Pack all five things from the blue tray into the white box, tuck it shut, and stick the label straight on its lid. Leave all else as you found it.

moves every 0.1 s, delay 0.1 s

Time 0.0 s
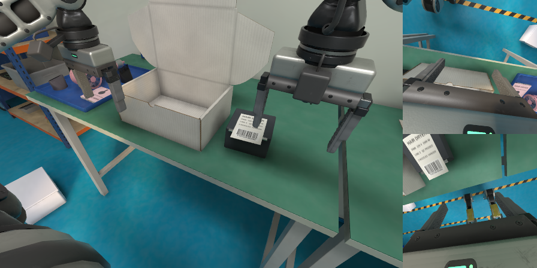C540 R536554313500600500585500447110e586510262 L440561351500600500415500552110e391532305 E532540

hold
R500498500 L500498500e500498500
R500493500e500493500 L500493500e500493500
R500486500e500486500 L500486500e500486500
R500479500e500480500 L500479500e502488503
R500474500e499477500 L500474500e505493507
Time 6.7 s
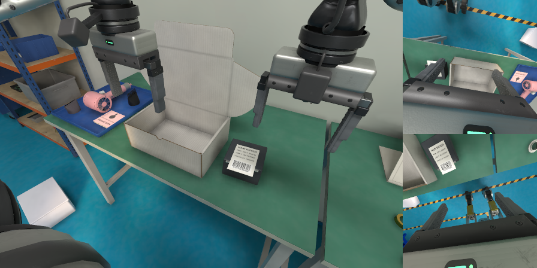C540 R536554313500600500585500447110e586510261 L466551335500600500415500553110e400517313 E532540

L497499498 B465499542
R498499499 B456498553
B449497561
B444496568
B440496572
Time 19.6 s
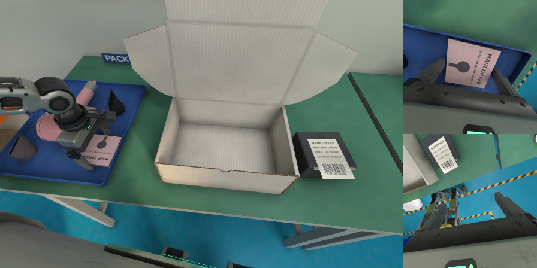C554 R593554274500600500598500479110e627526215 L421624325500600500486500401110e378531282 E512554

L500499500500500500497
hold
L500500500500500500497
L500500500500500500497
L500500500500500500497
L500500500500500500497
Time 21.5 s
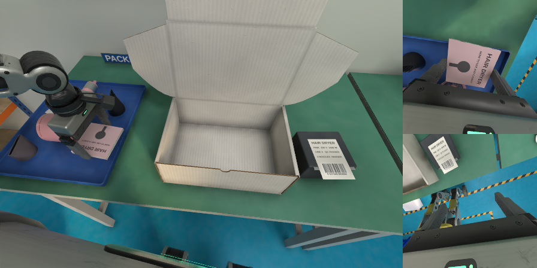C554 R593554274500600500598500479110e627526215 L431606324500600500473500404100e377529281 E512554

L547470493500520500500
L549474493500520500500e522485533
L551478492500520500500e527483536
L553482492500521500500e534485538
L555487492499523500500e540489539
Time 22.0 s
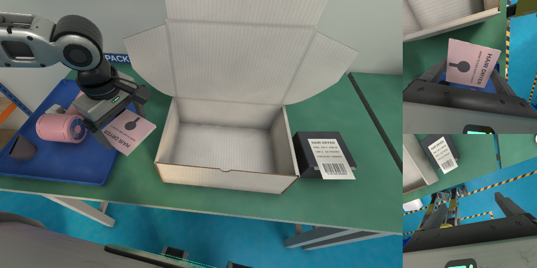C554 R593554274500600500598500479110e627526215 L458592320499600501439500421100e391521299 E512554

L555493493499523499500e544491536
L556497492500523499500e549493533
L556500491500523500500e554496530
L556501492500523500500e555499525
L556501492500523499500e555501519
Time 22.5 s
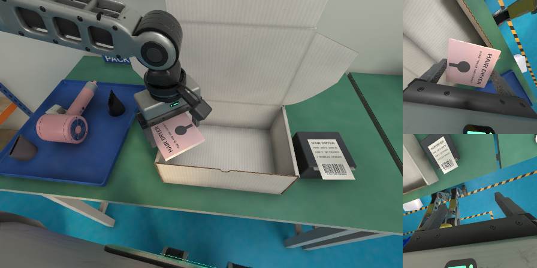C554 R593554274500600500598500479110e627526215 L489591315499600500410499455100e419518317 E512554

L556502491500522499500e555502514
L556501492500522499500e557503509
L555501492500523500500e554505505
L551501492500521500500e549507501
L545501494500518499500e544505497
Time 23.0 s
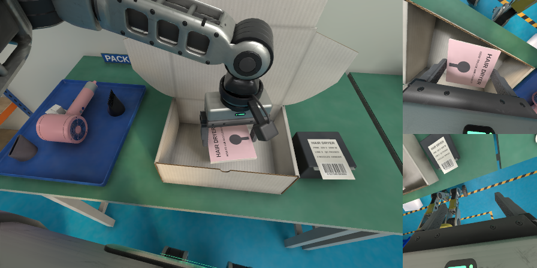C554 R593554274500600500598500479110e627526215 L519592310499600500400499496100e450521321 E512554

L533501496500514499500
L521500497500509499500
L510500499
hold
hold
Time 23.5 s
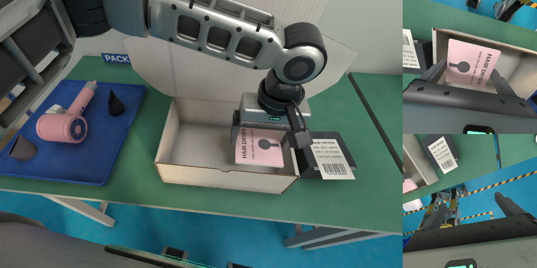C554 R593554274500600500598500479110e627526215 L530592309500600500401500511100e460522320 E512554

hold
L500506500
L500514501
L500524501
L500533501501500500500
L500538500
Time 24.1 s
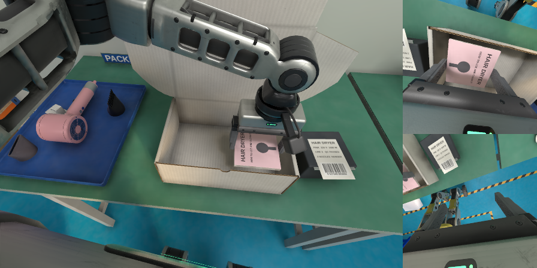C554 R593554274500600500598500479110e627526215 L530600309500600500401500511100e461528320 E512554

L500539500e508518498
L500535500e506516498
L500529500500500500500
L499522500
L500515500
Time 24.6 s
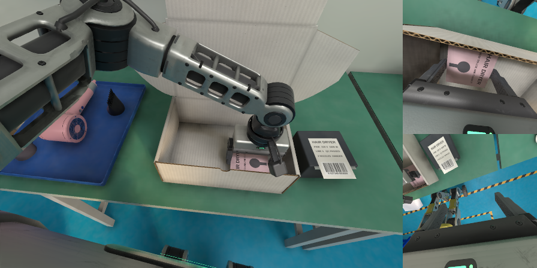C554 R593553274500600500598500479110e627526216 L530618309500600500401500511100e464536319 E512554

L500512500
L500510500500500500509
L500506500
hold
hold
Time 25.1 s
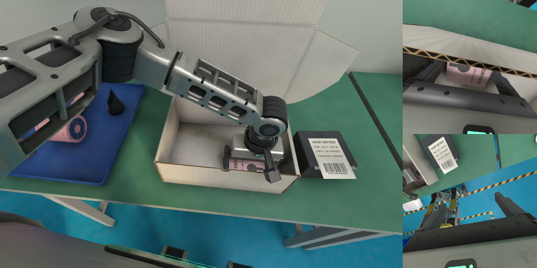C554 R593553274500600500598500479110e627526216 L530623309500600500401500511109e464539318 E512554

hold
hold
L500492500
L500482500
L500468501
L500456500e495474503
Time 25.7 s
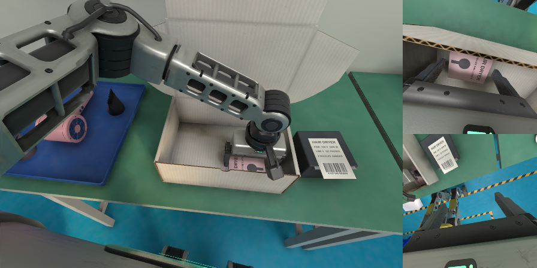C554 R593553274500600500598500479110e627526216 L530616309500600500401500511109e463535319 E512554

Re500497499 L500447500e494467502
L497445501e490468502
L484452505e478474503
L469463510500500500497e467477503
L456482515
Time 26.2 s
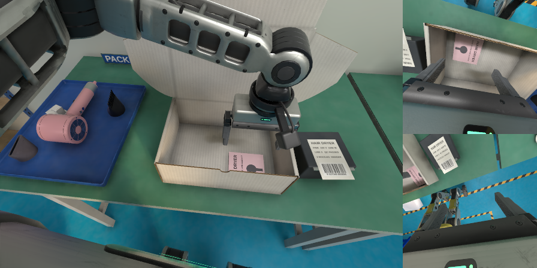C554 R593554274500600500598500479110e627526215 L523590312500600501401500511106e452520321 E512554

L448498518499499501497
L444506518499499501500
L444506518500500500497
L444505518500500500500e447501488
L444506518500500501497e450500484
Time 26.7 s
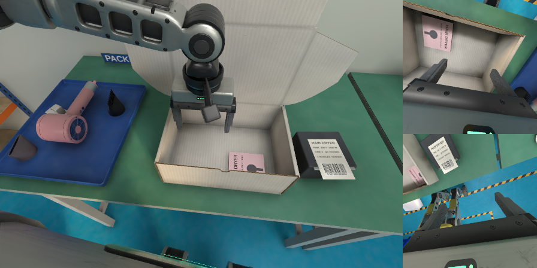C554 R593554274500600500598500479110e627526215 L493591322501600500401501510100e422520318 E512554

L444506519500499501500e451502480
L444506518500499501497e454504477
L445505519e458504475
L445505519500500500497e462504473
L444505518
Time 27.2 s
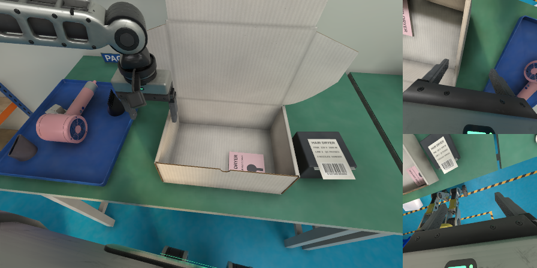C554 R593554274500600500598500479110e627526215 L462594332500600500400500509091e397522305 E512554

L444505518500499501497
L444505518
L445505519500500500497
L445505519500500500500
L444505518500500501497
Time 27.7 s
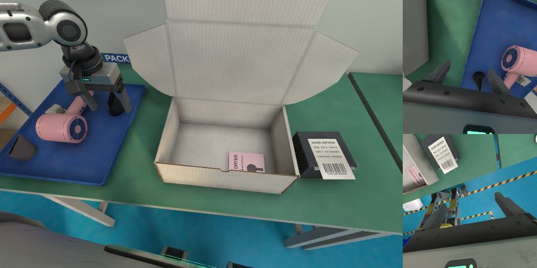C554 R593554274500600500598500479110e627526215 L431597342501600500400501509085e383526290 E512554

L444505518e491501486
L446505518500499500497
L449505518
L454504515500500501497
L466503511
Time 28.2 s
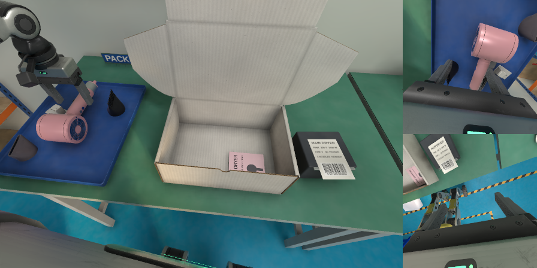C554 R593554274500600500598500479110e627526215 L402599352500600499400500508076e380527285 E512554

L479502507501500500497
L490501504
L497500501500500501497
hold
hold
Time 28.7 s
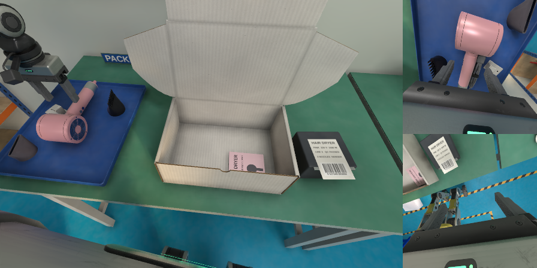C554 R593554274500600500598500479110e627526215 L396600354500600500400500508070e380528286 E512554

L500506501500500500495
L499513502500501500486
L498520502
L499525501500501500496
L500524501
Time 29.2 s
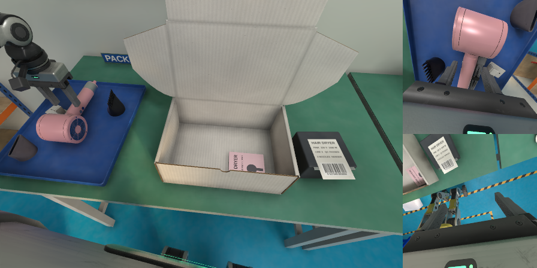C554 R593554274500600500598500479110e627526215 L396608355500600500400500509052e381530288 E512554

L500520500e503501505
L500516500
L500512501
L500507500
hold
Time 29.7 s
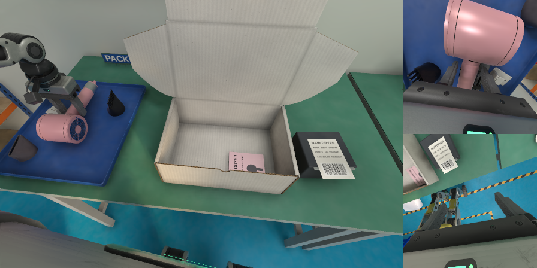C554 R593554274500600500598500479110e627526215 L396616355500600500400500509052e383531290 E512554

hold
L500500500501500500460
L500500500500500500460
L500500500500500500462
hold
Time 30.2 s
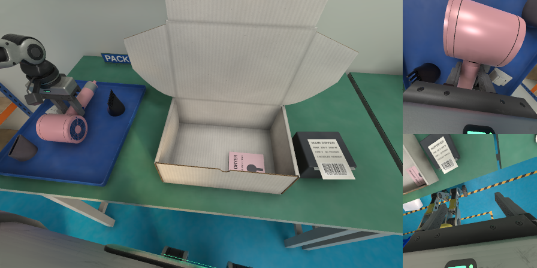C554 R593554274500600500598500479110e627526215 L396616355500600500400500509037e383531290 E512554

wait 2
L500491500
L500481500
L501469497
L502462492500502500500
L504464486500511499500
L506471478499521500500
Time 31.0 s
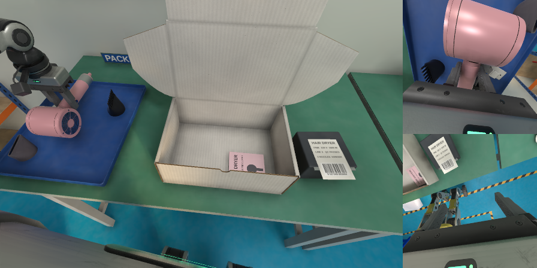C554 R593554274500600500598500479110e627526215 L396603352500600501401500513037e379528283 E512554

L508476468499529500500
L510477461500533500500
L514479460500535500500
L520480464499535500500
L529483470499533500500
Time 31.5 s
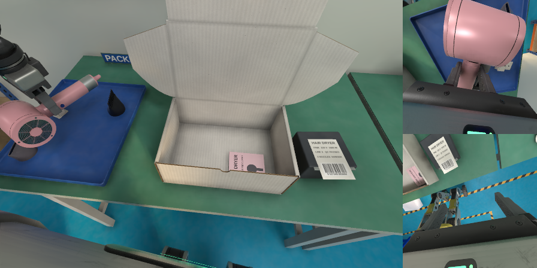C554 R593554274500600500598500479110e627526215 L402591334501600501425500566037e372530267 E512554

L539485476500530500500
L549487485500525501500
L557490492500521501500
L561493498500519500500e516487541
L561494500499519500500e522483547
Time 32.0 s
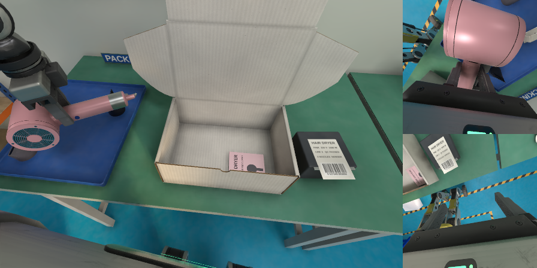C554 R593554274500600500598500479110e627526215 L427585324500600501466499594037e376527277 E512554

L560494502500518500500e527483548
L560494502500518500500e534485548
L560495502500518500500e540486547
L560495503500517500500e544490544
L561496505500512500500e548490540
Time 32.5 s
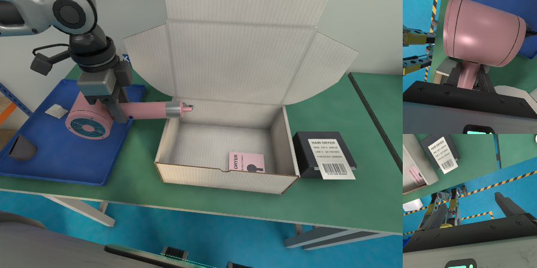C554 R593554274500600500598500479110e627526215 L460583325500600500501500600037e395519303 E512554

L561498506500507500500e553492536
L560499507e554494530
L559500507e554496524
L556500508501500499500e552499518
L550500508e549502513
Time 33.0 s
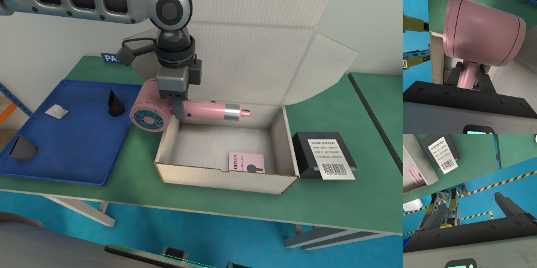C554 R593554274500600500598500479110e627526215 L493583328500600499511501599037e425517318 E512554

L537500506e538503508
L523499504e525502504
L510498503e511499501
L503498502e504498500
L500498501e501498500
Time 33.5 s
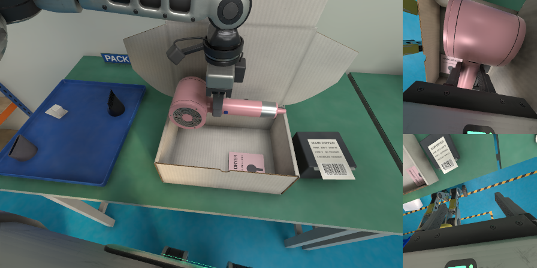C554 R593554274500600500598500479110e627526215 L508584330501600500511500599037e437518320 E512554

hold
L499499500500500501500
L499505501
L500512501
L500522501501499501500
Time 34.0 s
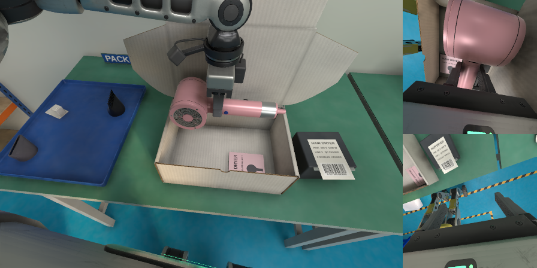C554 R593554274500600500598500479110e627526215 L508586330500600500511500599037e437520321 E512554

L500531501
L499537500500500501500
L499538500e505517501
L500533500e505514501
L500526500e504514500
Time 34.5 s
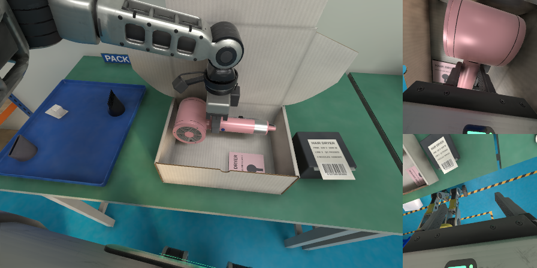C554 R593553274500600500598500479110e627526215 L508604331500600500511500599037e440529322 E512554

R500500499 L500519499e504511500
L499515500e504507500
L500510500
L500510500500500500519
L500506500
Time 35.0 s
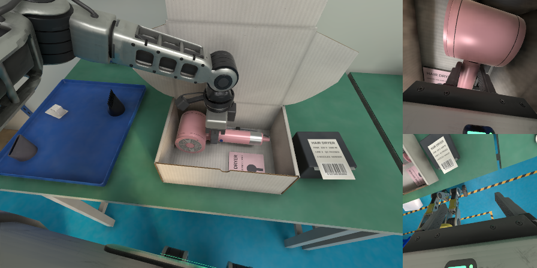C554 R593554274500600500598500479110e627526215 L508615330500600500511500599037e441534321 E512554

hold
hold
hold
hold
L500492499
L500482500
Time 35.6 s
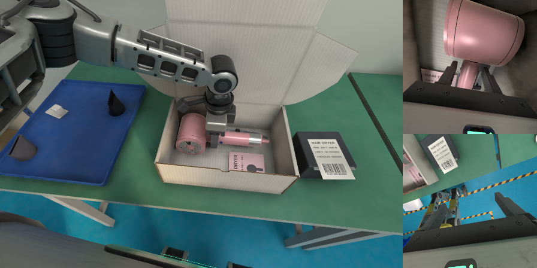C554 R593554274500600500598500479110e627526215 L508615330500600500511500599056e441534321 E512554

L500469500
L499459500
L494451500e488471498
L486451499500499500505
L469466499500498500500
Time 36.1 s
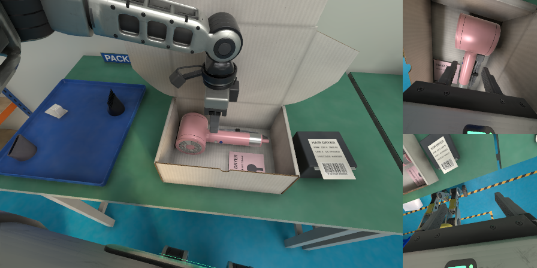C554 R593553274500600500598500479110e626526216 L505592330500600501510499599060e435521321 E512554

L452484500500496500506
L443496500499495501500
L442500499499495501505e449499481
L443502499500495500500e450499476
L443502499500495500505e450502471
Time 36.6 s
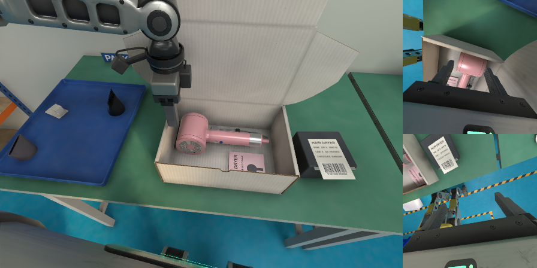C554 R593554274500600500598500479110e627526215 L475588330500600501501499600071e407520311 E512554

L442502500500495500500e453505467
L443501504500495501505
L445501512500495501500
L448501520500495500505
L455501531500495500500
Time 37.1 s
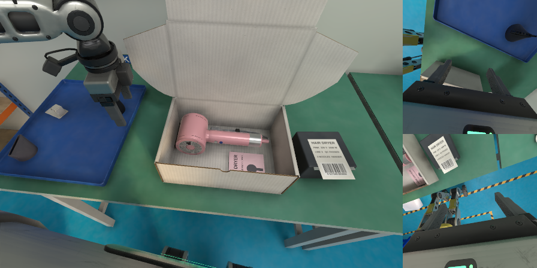C554 R593554274500600500598500479110e627526215 L445589335500600501492499600086e386523294 E512554

L462502541500495501504
L468507546500495501500e509499511
L471512547500496500504
L475517544501496500500
L480520537501496500500
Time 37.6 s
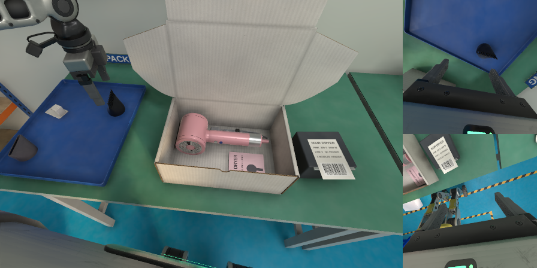C554 R593554274500600500598500479110e627526215 L426594359500600500483500599094e390525298 E512554

L487517527
L493512517501499501500
L497507508
hold
L501500501500500500500
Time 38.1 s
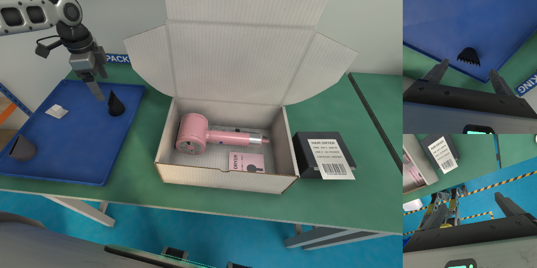C554 R593554274500600500598500479110e627526215 L422600367500600500481499598094e394527302 E512554

hold
hold
L501507500500502500497
L502514500500505500500
L502522500500505500497
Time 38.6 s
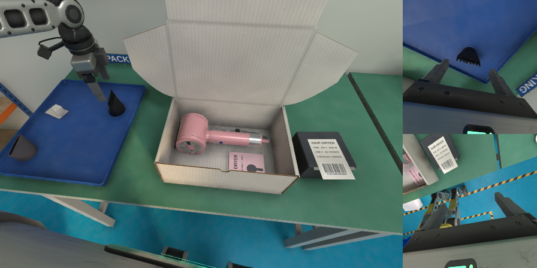C554 R593554274500600500598500479110e627526215 L423603367500600500484500599091e395529303 E512554

L502526500500504499497
L501525499500503500497
L501522500500501500497e506505505
L500518500500500500496
L499513500
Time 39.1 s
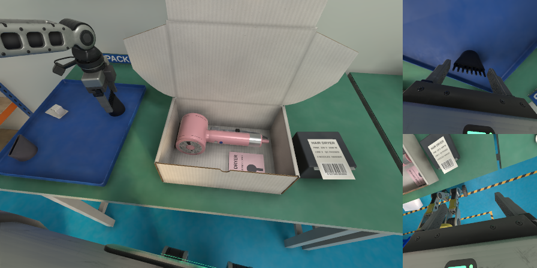C554 R593554274500600500598500479110e627526215 L423616367500600500489500599083e397533305 E512554

L500507500
hold
hold
L500500499500500500497
hold
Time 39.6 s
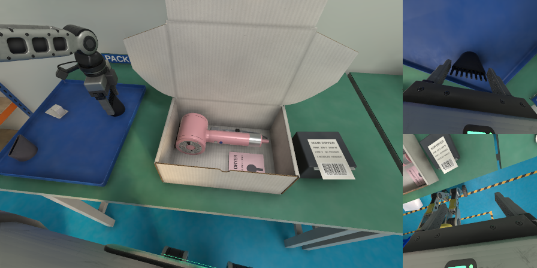C554 R593554274500600500598500479110e627526215 L423617367500600500489500599080e398534305 E512554

L500500500500500500497
hold
L500500500500500500497
hold
L500500500500500500497
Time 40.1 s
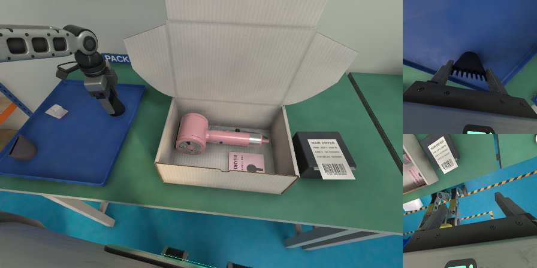C554 R593554274500600500598500479110e627526215 L423617367500600500489500599074e398534305 E512554

hold
L500500500500500500497
hold
L500500500500500500497
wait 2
L500492500
L500482499
L504473496500499500500
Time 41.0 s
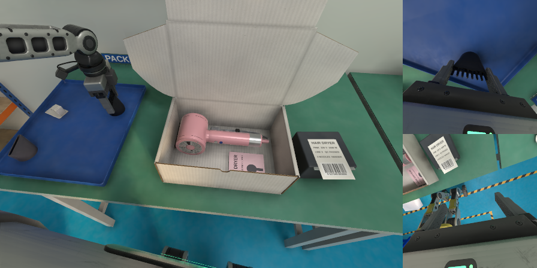C554 R593554274500600500598500479110e627526215 L423615367500600500489500599071e397532305 E512554

L509468490500496500500
L518468479500488500500
L526471468500481500500
L531475462500478500500
L533477459499476499500e492490491
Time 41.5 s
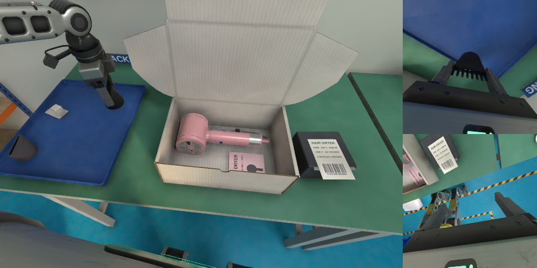C554 R593554274500600500598500479110e627526215 L432599356500600501468499595071e390526298 E512554

L535478458499476499500e496488494
L536479458499477500500
L538481459499477500500
L541483461499476499500
L544488464499475499500
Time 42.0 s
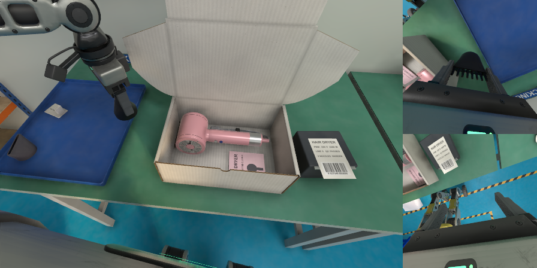C554 R593553274500600500598500479110e627526216 L452586333500600501430499572071e391520298 E512554

L548492467499474500500
L551496471499474500500e536488528
L552500474499474500500e542490529
L549502477500476499500e543491525
L544502481500479499500
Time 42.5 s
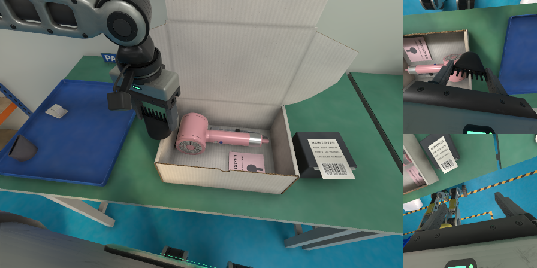C554 R593554274500600500598500479110e627526215 L479584316499600500405499531071e411515313 E512554

L532501486499484499500
L521501491499490499500
L510501496500495500500
hold
L500500500500500499500
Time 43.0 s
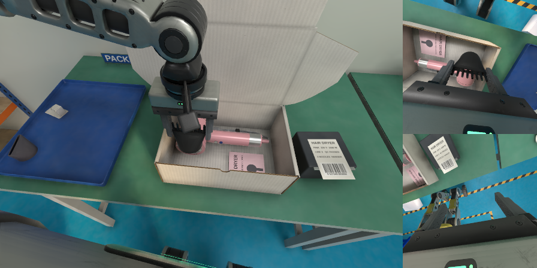C554 R593554274500600500598500479110e627526215 L492585311500600500401500510071e422514317 E512554

hold
L500501500
L500506500
L499514500
L499524500
